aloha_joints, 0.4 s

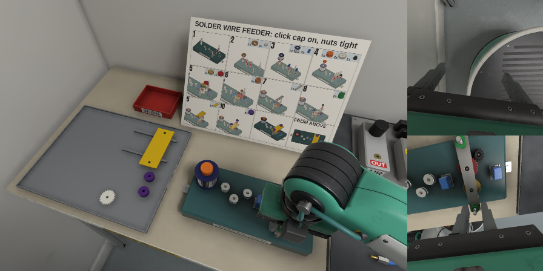R joints 70 67 -80 131 -101 89 -111, 422 -289 951, 0 0 -100, -10 -99 0, 23. L joints -32 8 -10 85 0 -43 1, 185 246 433, 16 -1 -99, -20 -98 -2, 110. Torso joints 666. Camera 262 -185 1434, 58 16 -80, 22 -97 -3
[-0.561, 0.145, -0.174, 1.492, 0.004, -0.759, 0.022, 1.00, 1.228, 1.166, -1.390, 2.281, -1.762, 1.555, -1.934, 0.21, 0.666]

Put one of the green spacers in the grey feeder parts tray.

[-0.561, 0.145, -0.174, 1.492, 0.004, -0.759, 0.022, 1.00, 1.233, 1.168, -1.386, 2.283, -1.753, 1.561, -1.935, 0.00, 0.666]
